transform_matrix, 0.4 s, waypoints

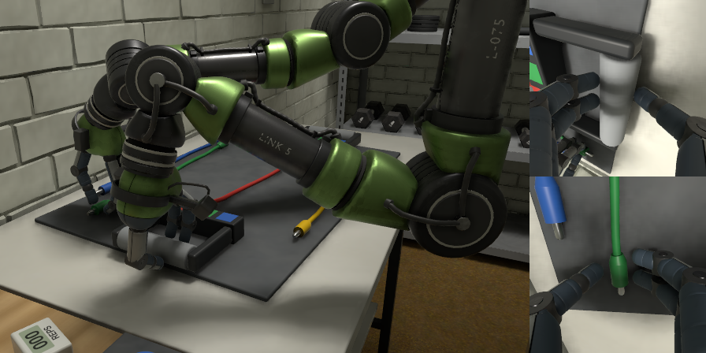R 621 259 30, 10 0 -100, -99 -6 -10, 28, tips 0 -23 145, 12 22 147, -12 22 147. L 417 335 34, 19 -40 -90, -2 91 -41, 33, tips 0 25 144, 12 -25 146, -12 -25 146. Base. Camera 34 751 349, 45 -81 -36, -87 -49 1
right matrix: 0.059 -0.993 0.099 0.621 -0.998 -0.059 0.004 0.259 0.001 -0.099 -0.995 0.030; gripper: 0.028; thumb: 0.000 -0.023 0.145; index: 0.012 0.022 0.147; middle: -0.012 0.022 0.147
left matrix: -0.982 -0.021 0.188 0.417 -0.095 0.913 -0.396 0.335 -0.164 -0.406 -0.899 0.034; gripper: 0.033; thumb: 0.000 0.025 0.144; index: 0.012 -0.025 0.146; middle: -0.012 -0.025 0.146
base: 0.000 0.000 0.000

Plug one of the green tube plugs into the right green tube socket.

right matrix: 0.068 -0.994 0.090 0.620 -0.998 -0.068 0.006 0.259 0.000 -0.090 -0.996 0.025; gripper: 0.013; thumb: 0.000 -0.015 0.145; index: 0.012 0.014 0.147; middle: -0.012 0.014 0.147
left matrix: -0.982 -0.021 0.188 0.417 -0.095 0.914 -0.396 0.335 -0.164 -0.406 -0.899 0.034; gripper: 0.044; thumb: 0.000 0.032 0.146; index: 0.012 -0.030 0.147; middle: -0.012 -0.030 0.147
